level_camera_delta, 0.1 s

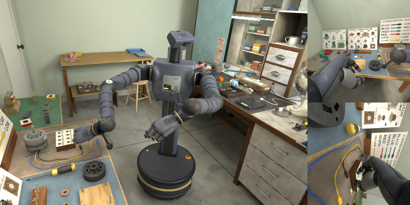R -364 669 879, -45 67 60, -81 -1 -59, 8, tips 15 30 125, 15 62 125, 6 44 75, -10 40 66, -21 39 60. L 2 505 722, -52 82 25, 64 18 75, 8, tips 15 -30 125, 15 -62 125, 6 -44 74, -10 -40 66, -21 -39 60. Base. Camera 722, 2 43 90, 100 -4 0

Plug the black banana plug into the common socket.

R502510501504501503501t500500499i500501500m500500500r500500500l501500500 L500500500t500500499i500499500m500501500r500500500l500500500 B500500500
